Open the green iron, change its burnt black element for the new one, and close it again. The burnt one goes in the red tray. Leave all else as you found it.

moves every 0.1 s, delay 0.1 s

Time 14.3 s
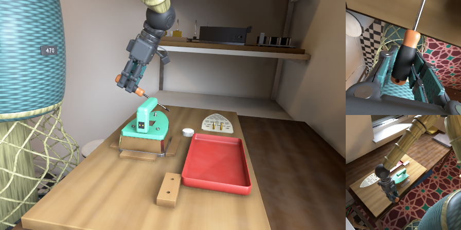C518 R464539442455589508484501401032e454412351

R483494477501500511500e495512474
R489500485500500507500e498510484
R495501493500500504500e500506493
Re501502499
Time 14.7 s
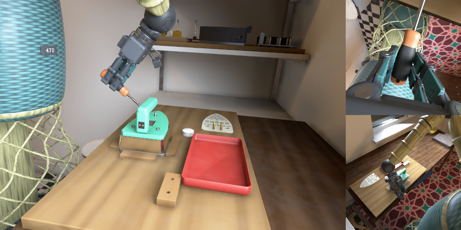C518 R456536432441580510484500401032e451417338

hold
R499500500
R500501500
R503506499
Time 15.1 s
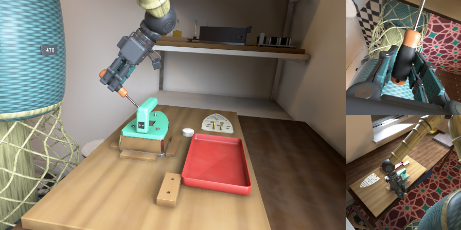C518 R456536431440579510484500401032e451418338

R506511498500500500506
R508510498
R509505498499500499500
R509498499499500497500
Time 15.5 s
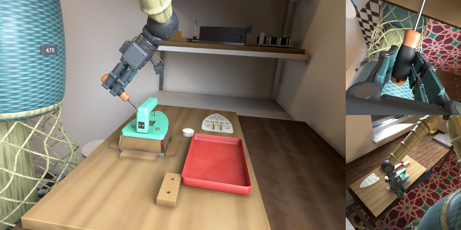C518 R458539431440579510484500401033e453420338

R511493499499500493500
R514490498499500489500e486482501
R517487497498500487500e483478502
R521486497498500486500
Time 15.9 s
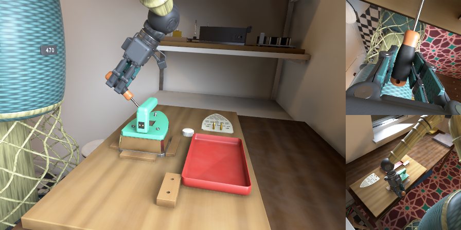C518 R461536430446584508484500401033e450415339

R524485497498500485500
R525487497497500484500
R526489496497500483500
R527492496497500483500e483477510
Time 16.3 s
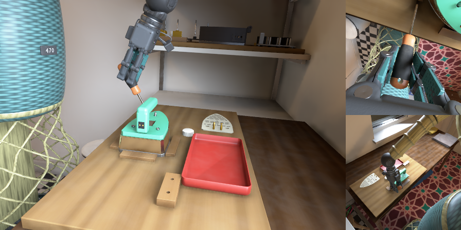C518 R470530429465593505484500401031e442404342

R527495496498500483500
R526498495498500484500
R523500496498500486500
R519502497498500488500
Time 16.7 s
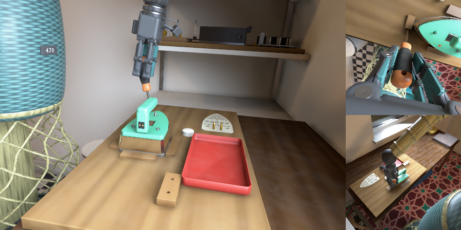C518 R481525427487599502484500401032e435395347

R515503498498500491490
R509504498499500494500
hold
hold
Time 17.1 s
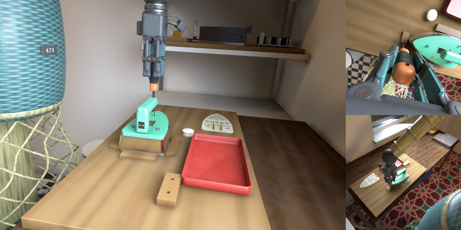C518 R487525426500600500484500401031e432390352

hold
hold
R500493500e496499498
R500482498499502500500e489495494
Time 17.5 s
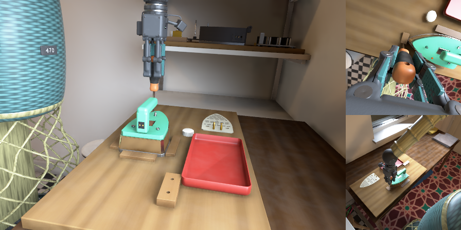C518 R487525426501600500484500401031e432390352

R499470493500510500500e479488493
R497466487500519500500e471482494
R496474480500529500500e469480499
R495484475500536500500e469480504
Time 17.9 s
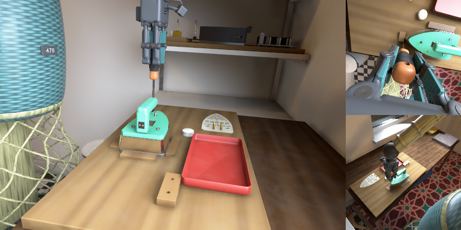C518 R487514423501600500470500405031e423385349

R495491473500539501500e472481509
R494495472500541501500e474482513
R494498472499541500500e476483516
R494498472499541500500e478484518
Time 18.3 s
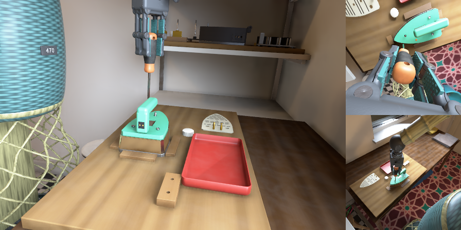C518 R485509411500600500422500437031e411377352

R495497472500541500500e479484519
R495497471500541500500e481485521
R494498471499541501500e483487522
R494498472499540501500e485489523
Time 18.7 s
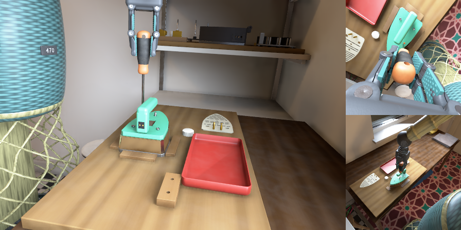C518 R482509400500600500401500488031e401370360

R495499474499538500500e488490523
R496500477500534500500
R496503482500526500500
R498504488499518500500
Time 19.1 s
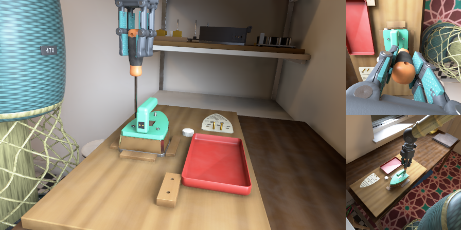C518 R480508387500600501414500551031e396366368

R499503494499509500500
hold
hold
R500500500500500500500
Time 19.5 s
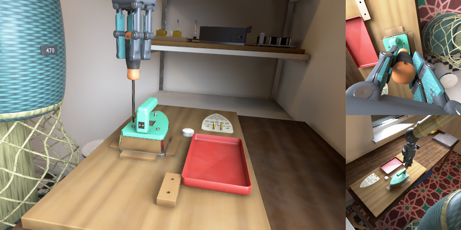C518 R479509383500600500423500564031e396365372

hold
R500501501
R500502500
R500503500
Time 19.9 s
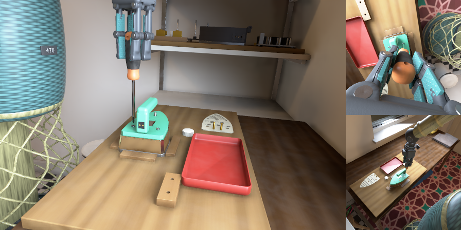C518 R479510383500600500424500564031e396365372

R500503500
R500505500
R500506500
R500504500
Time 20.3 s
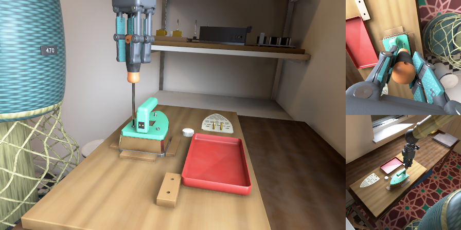C518 R479511383500600500423500564031e398366372

hold
hold
R500503500499478500500e501506478
R500503500500455500500
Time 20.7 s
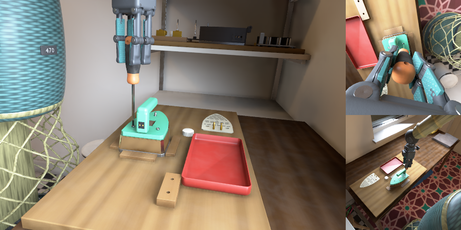C518 R479512383500600500424500564031e398366372

R500503499501448500500
R500503500501447500500e501519445
R500502501500447500500
R500502501501446500500e503525446
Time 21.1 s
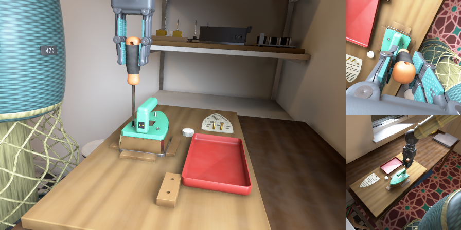C518 R479512383500600499400500498031e398372353

R500502501501446500500e504529446
R500502500501447500500
R500502501501447501500e505531454
R499502501501447501500
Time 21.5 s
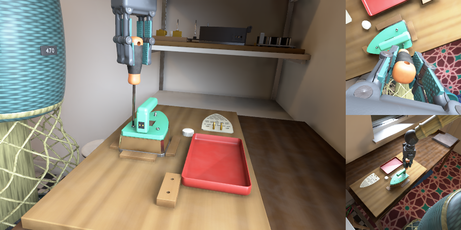C518 R479512384501600499433500426031e398382332

R499502501501447501500e506532460
R499502500501451501500
R499502500501469501500
hold
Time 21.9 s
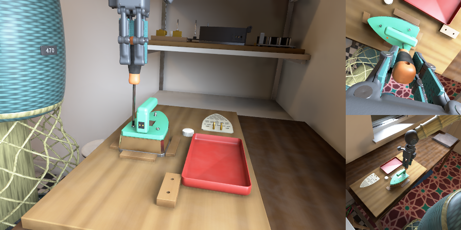C518 R479512384501600500504499400031e400394316

hold
hold
R500502501500477501500e505515487
R501502501500455501500
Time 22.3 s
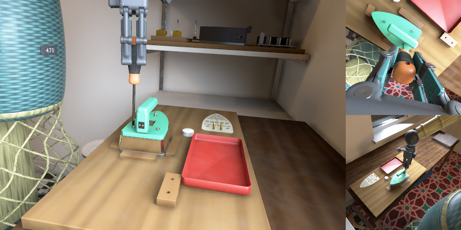C518 R479512384501600500514500401031e400396315

R500502500501448501500e507529475
R499502501501447500500
R498502501500447500500e505527479
R499502501500447500500
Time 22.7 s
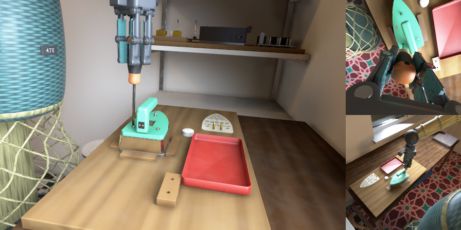C518 R479512384500600500576500435031e402406305

R499502500501447501500e505526482
R498502500501447501500
R497502500500447500500e504524485
R497502500500447501500
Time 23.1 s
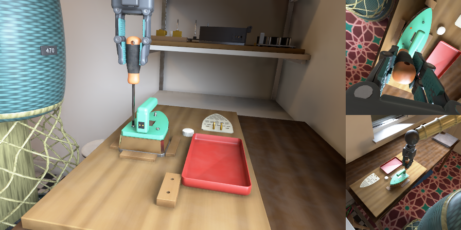C518 R479512384501600500600499510031e404416298

R498502500500446502500e505522488
R498502499500450502500
R498502499500469501500
hold
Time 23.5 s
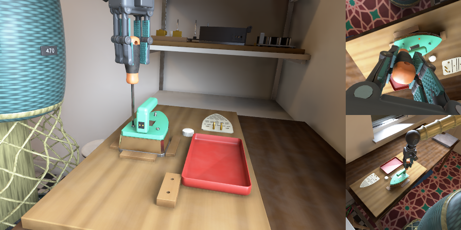C518 R478512384501600500564499577031e405425293

hold
R500502501499500502500
hold
R501499501
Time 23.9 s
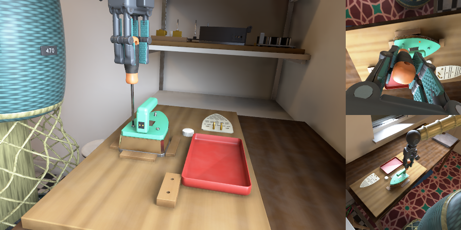C518 R478512384502600501556498583031e405426292

R502496501499504502500
R502495501499522501500e501491506
R501496502499542500500e498485508
R500497502500551500500e496481510
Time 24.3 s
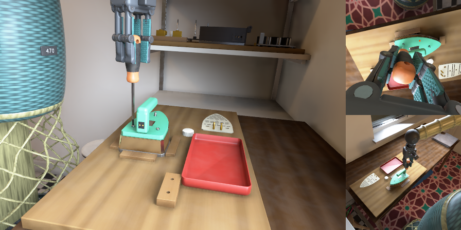C518 R479511384500600500567500574031e405424294

R500499501500552500500
R501500500500553500500e496479512
R501499500500554500500
R501499500500555500500e495478515
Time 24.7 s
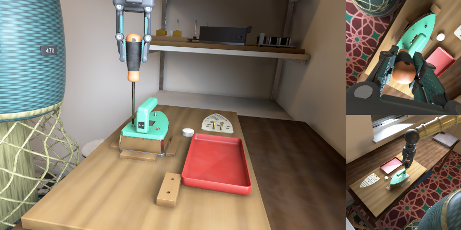C518 R479511385500600500600500505031e404416299

R500499500500555500500
R500499500500554500500e494476519
R500499500500554500500
R500500499499555501500e495473523
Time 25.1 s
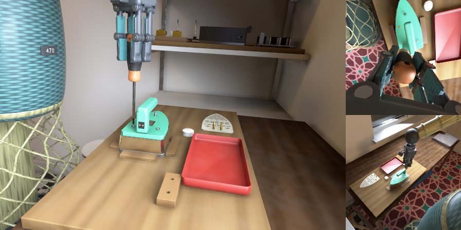C518 R479511384500600500571500429031e401405306

R500499499499556501500
R500499499500557500500e494471530
R500499500500558500500
R499499500500557500500e494470537
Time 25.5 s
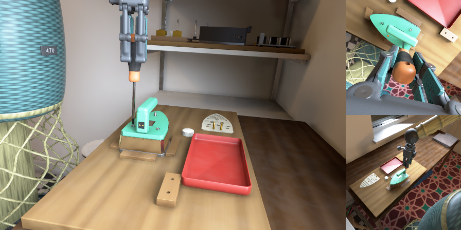C518 R479511384500600500493500400031e399393318

R499499500499557500500e494470540
R499499499499557500500
R499499500500558500500e495471549
R499499501500558500500
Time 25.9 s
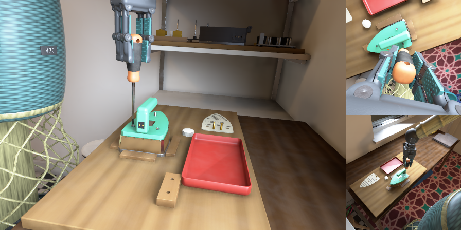C518 R479511383500600500419500441031e397379336

R499499500500557500500e498476554
R499499501499557501500e499480554
R499499501499557501500
R500500501500548500500
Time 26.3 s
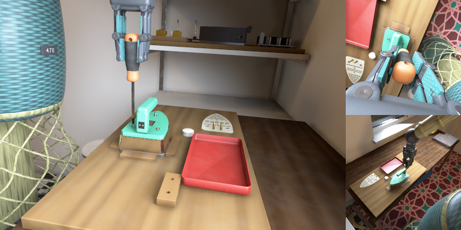C518 R478511383500600500403500525031e396369359

R500499501500526499500e501494524
hold
hold
hold
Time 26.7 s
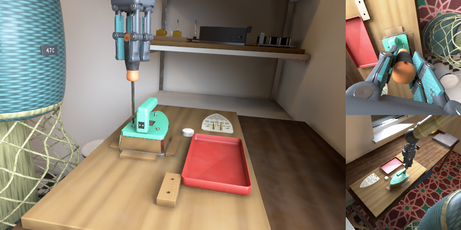C518 R478510383500600500423501564031e396365372

R500501501
R499502500
R499504500
R500505500
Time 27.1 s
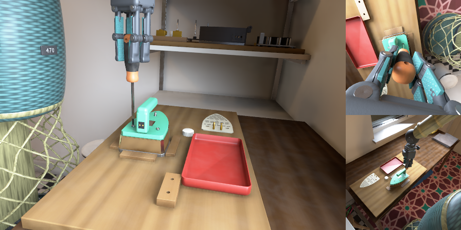C518 R478511383500600500423500564031e397366372

R500504501500501501500
hold
hold
hold
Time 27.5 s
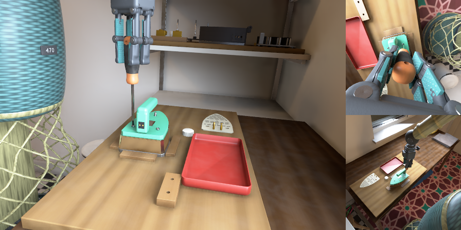C518 R478512383500600500424500565031e398366372

R500502500500475500505
R501502500500451500500e500514450
R501502499501442501500
R501502498501442501500e502523438
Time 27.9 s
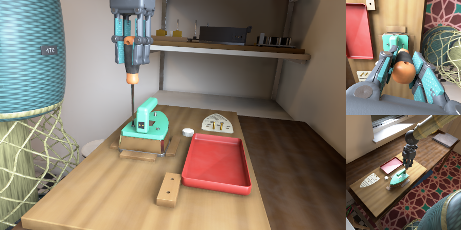C518 R478512384500600499406501534031e397368363

R500502501501442500500
R500502502501442500500e504528443
R500502501501442500500
R500503500501441500500e505534448
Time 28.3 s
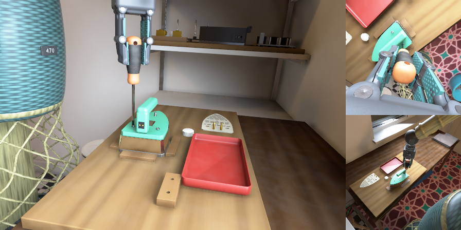C518 R479512384500600499414500450031e398378339

R500503501501442500500
R500503501501442501500e507535457
R499503501501442501500
R499503500501442501500e506535463
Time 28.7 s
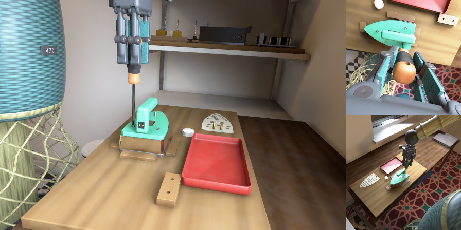C518 R479512384500600499484499401031e399391320

R499503500501443501500
R500503500501444501500e506532471
R500503500501444501500
R501503500501445501500e506529478
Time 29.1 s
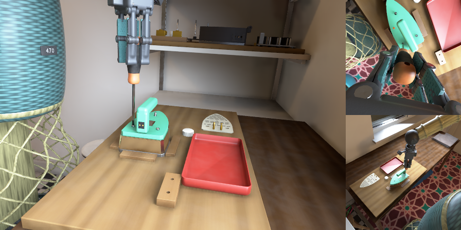C518 R479512384501600499564499423031e401404307

R501503500501446501500
R501503501501447501500e506525482
R500503501501447500500
R500503501501447500500e505523486
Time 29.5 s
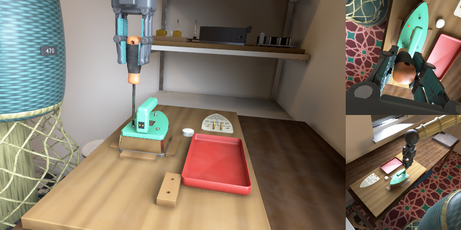C518 R479512384500600499600500494031e404415299

R500503501500447500500
R500503501500447501500e507522489
R500503500500454501500
R500503500500473500500
